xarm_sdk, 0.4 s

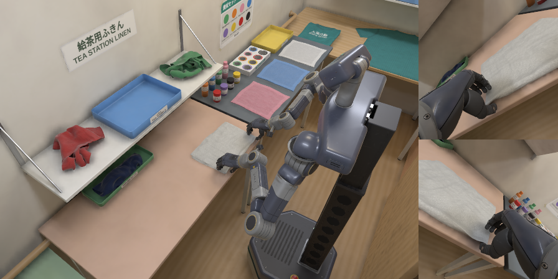R 410 -146 29, 21 -1 -98, 98 -5 21, 36, tips 15 21 124, 21 72 125, 4 72 125, -12 72 122, -28 75 109. L 424 125 27, 21 0 -98, -98 6 -21, 36, tips 15 -21 125, 21 -72 125, 4 -72 125, -13 -73 122, -27 -75 109. Base. Camera -21 1040 1279, 36 -60 -72, -86 -52 0
right.set_servo_cartesian([410.4, -146.3, 28.7, 167.7, -0.1, 86.8])
right.set_gripper_position(319)
right.move_thumb(14.9, 21.2, 124.5)
right.move_index(20.7, 72.4, 125.0)
right.move_middle(3.9, 72.2, 125.1)
right.move_ring(-12.3, 72.4, 121.8)
right.move_little(-27.5, 74.7, 109.0)
left.set_servo_cartesian([423.7, 124.6, 26.6, -168.0, 0.4, -93.1])
left.set_gripper_position(317)
left.move_thumb(15.1, -21.4, 124.6)
left.move_index(20.8, -72.3, 125.3)
left.move_middle(4.2, -72.2, 125.0)
left.move_ring(-12.5, -72.7, 121.7)
left.move_little(-27.4, -75.1, 109.0)
base.move(0.0, 0.0, 0.0)

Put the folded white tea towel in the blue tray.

right.set_servo_cartesian([403.2, -146.0, 44.8, 167.7, 0.0, 86.8])
right.set_gripper_position(318)
right.move_thumb(14.9, 21.4, 124.5)
right.move_index(20.6, 72.8, 125.0)
right.move_middle(3.9, 72.9, 125.2)
right.move_ring(-12.2, 72.6, 121.8)
right.move_little(-28.1, 74.6, 109.7)
left.set_servo_cartesian([416.3, 124.2, 42.0, -167.9, 0.4, -93.1])
left.move_thumb(15.0, -20.6, 124.7)
left.move_index(20.7, -72.8, 125.3)
left.move_ring(-12.5, -72.8, 121.7)
left.move_little(-27.2, -75.1, 108.7)
base.move(0.2, 0.2, 0.0)
